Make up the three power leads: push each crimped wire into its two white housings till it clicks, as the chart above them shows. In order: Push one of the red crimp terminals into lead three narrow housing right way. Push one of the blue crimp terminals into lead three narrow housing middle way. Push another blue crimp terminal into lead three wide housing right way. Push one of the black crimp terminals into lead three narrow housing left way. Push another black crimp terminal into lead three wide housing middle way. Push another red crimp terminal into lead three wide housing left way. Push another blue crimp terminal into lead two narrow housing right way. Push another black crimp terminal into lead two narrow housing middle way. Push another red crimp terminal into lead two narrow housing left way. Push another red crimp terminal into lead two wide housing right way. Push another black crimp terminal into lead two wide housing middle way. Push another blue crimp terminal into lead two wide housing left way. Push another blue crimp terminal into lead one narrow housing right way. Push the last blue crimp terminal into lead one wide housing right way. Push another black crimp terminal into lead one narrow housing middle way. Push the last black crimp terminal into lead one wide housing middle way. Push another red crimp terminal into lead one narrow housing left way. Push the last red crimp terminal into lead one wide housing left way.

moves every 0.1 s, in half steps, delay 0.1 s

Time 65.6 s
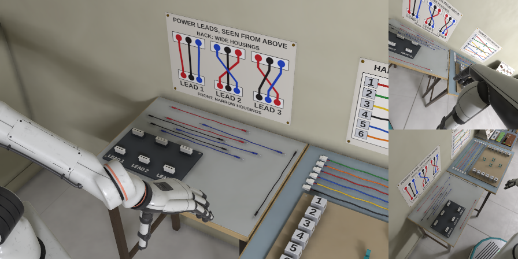C541 R470757455500600500578500562136t521485675i530648677m506649678r482650673l460647646e357651457

hold
B504502500
B514506500
R501500503 B523509500
B522508500
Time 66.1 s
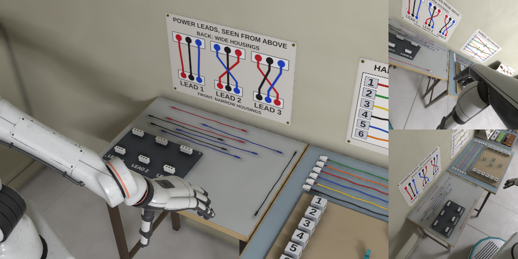C541 R472757459500600500578500562136t521484675i530648677m506649678r482650673l460647646e359651460

B511504500
hold
hold
hold
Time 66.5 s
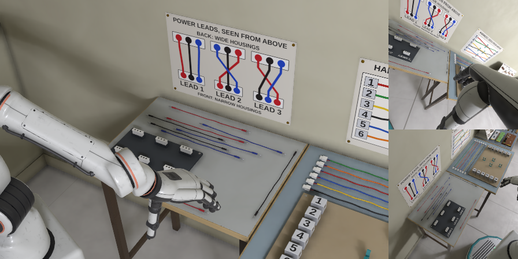C541 R475757463499600500578501562136t521484675i530648677m506649678r482650673l460647646e362651465

hold
hold
Ri499500500m500491500r500498500
Ri496500500m500463493r500472500l501489505
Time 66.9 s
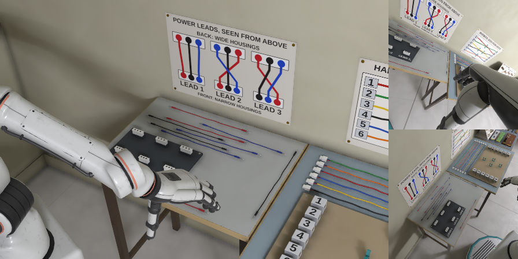C541 R475757463500600500578500562136t521484675i530648677m506649678r482650673l460647646e362651465

Ri493500499m501429466r501427480l505450508
Ri493500499m503428436r503414438l510415480
Rm503458445r503445427l509425439
Rm502487470r502483452l506465439
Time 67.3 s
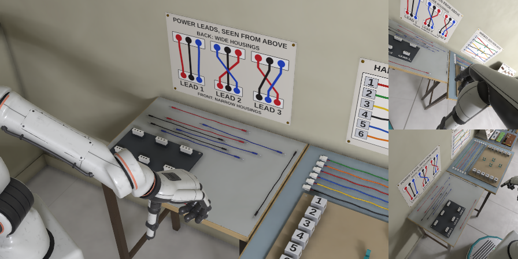C541 R475757463500600500579500562102t521484675i522648676m508567627r484561629l466571640e362651465

Rm500497490r501499485l500496462
Rm500499492r501500497l501501491
Rr500500497l501500497
Rr500500497l500500498
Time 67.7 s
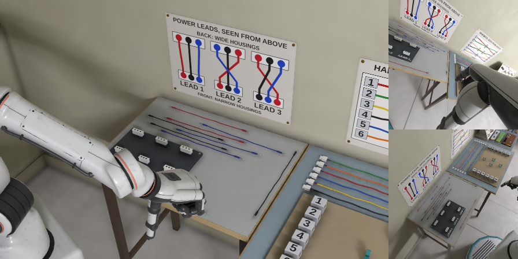C541 R475757463500600500578500562099t521484675i521648676m508562607r486556599l470554588e362651465

Rr500500497l500501497
Rr500500497
R500500504500498500500t500504501i500489502r500501498
R500500523500494500500t500509501i500484502l500500499
R503502541502494504500t500512501i500483501
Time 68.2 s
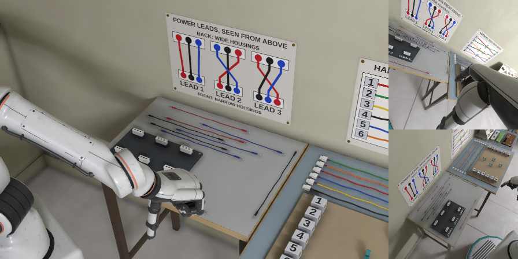C541 R475757464500600500578500563093t521487676i521641677m508562605r486557594l470555585e362651465

R505504547509506520500t500513500i500487500
R506506545517518534500t500512500i500488500
R506504536519528539500t500513500i500487500
R505504531515534541500t500513500i500487497
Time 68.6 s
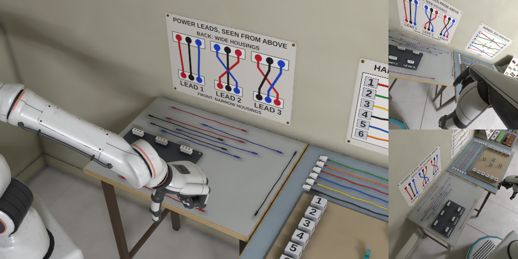C541 R475758474482598509581510557067t522503676i522622678m508562605r486557594l470555585e368650463

R503504530510536541500t500512500i500488490
R502504527506536541500t500510500i501488482
R502502524501538540500t500509495i502489483
R503502523498540538500t500510487i502490489
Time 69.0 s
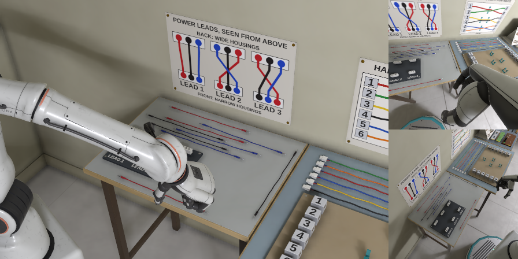C541 R474758481456587524587534534043t522518676i522603663m508562605r486557594l470555585e379651462

R500502523496542537500t501509484i502490497
R498502522493542535500t499505490i501490500
R500500523489544533500t501507490i501490500
R501500522486544531500t502511494i501494500
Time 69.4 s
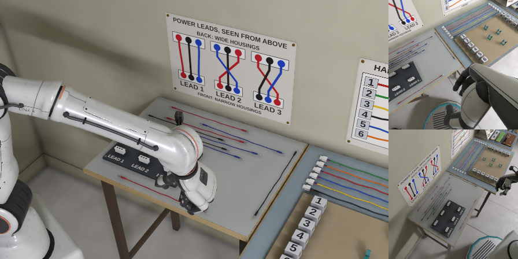C541 R474758487444574537580559505026t522529661i525591657m509562605r486557594l470555585e387652462

R498502522483544532500t502510495i500496500
R498500522481544528500t501508499i500498500
R499500521478544524500t501506499
R498500522475544522500t500499499i500498499
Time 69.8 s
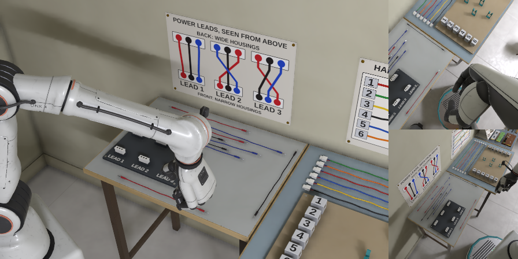C541 R474758492443567548561574470011t524541655i525586657m509562605r486557594l470555585e391653464

R498500522473544521500t500504497i501492496m500500498r500500497l500501498
R498498522471544518500t500502500i500499499m500500501r500500499l501500500
R497498524468544514500t500505501i500501501l500500501
R498498527468542511500t500503500i500499500m500500501l500500501
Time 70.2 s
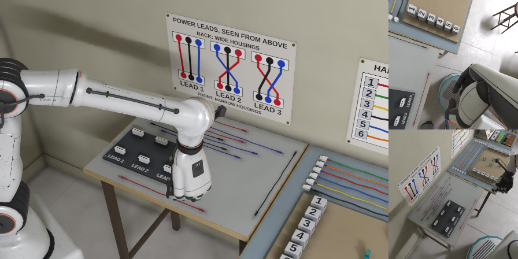C541 R474758497451570552534570437006t524545654i526583655m509561604r486557593l470555584e393654467

R498500527466542506500t501510497i502491496m500500496r500501497l500501497
R499500525466542503500t500501500i500501500m500501500r500500501l501500500
R496500526465542500500
R498500527464540497500m500500503
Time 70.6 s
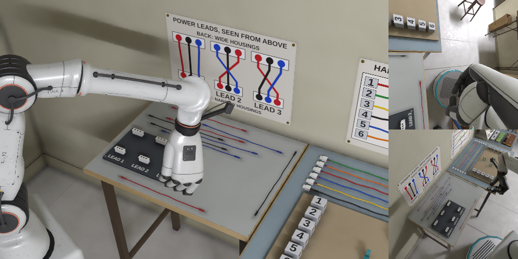C541 R475759502466582546506551414000t525550653i526582655m509562604r486557593l470556583e395655471

R497500528464540495500t500499501i499502501
R499502529464540490500
R499502529463538487500
R498502531463536485500
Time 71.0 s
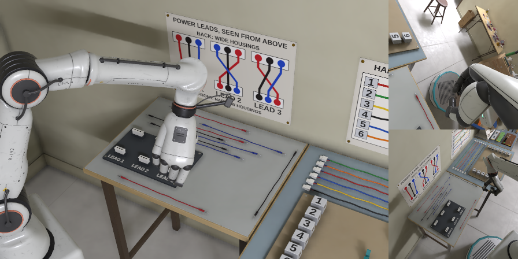C541 R476760508485595529479525405004t524548654i525585657m509562606r486557594l470555585e398657477

R497504533464536478500
R497504536465534477500
R499504537466532475500
R500506542470528473500
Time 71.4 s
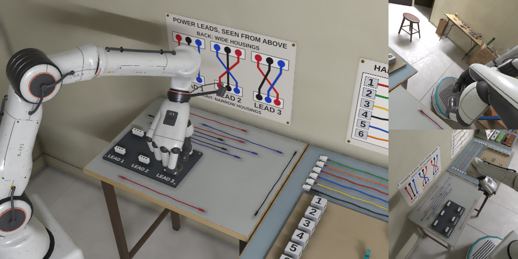C541 R477760514506600502457505410004t524548655i525585657m509562606r486557594l470555585e402661487

R500508551482514480500
R501506549493502491500
R501502526
hold
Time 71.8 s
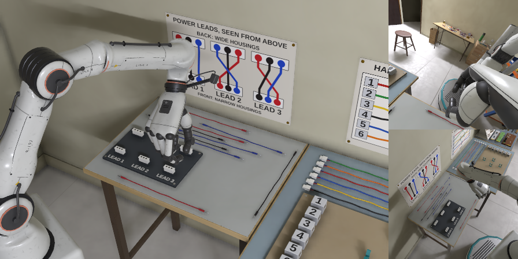C541 R478762523518598488448499414004t524548655i525585657m509562606r486557594l470555585e406666496

hold
R498498499
hold
hold
R499496497
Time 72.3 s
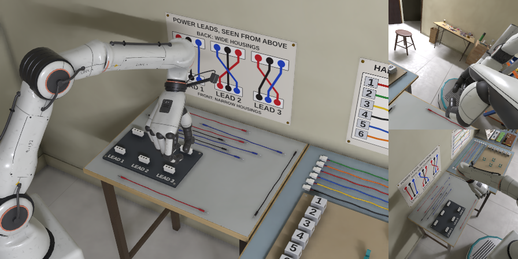C541 R478762524517598489449500414004t524548655i525585657m509562606r486557594l470555585e406666497

hold
hold
hold
R499502497
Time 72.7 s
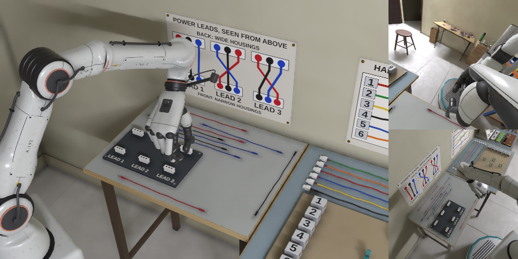C541 R478761524517598489449500414004t524548655i525585657m509562606r486557594l470555585e406666497

R499510497e500510500
R498522499e500524500
R498534499e499536502
R498544499e499540502
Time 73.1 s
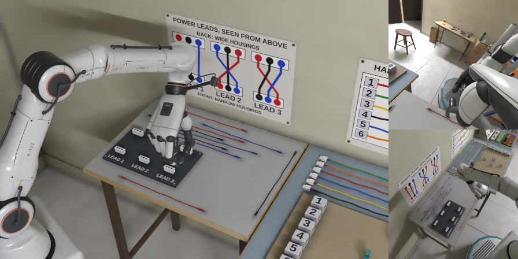C541 R478765524517598489449500414004t524548655i525585657m509562606r486557594l470555585e406669497

R498548496e501542503
R498544496e500542500
R499540497e498542499
R498540499e500542500
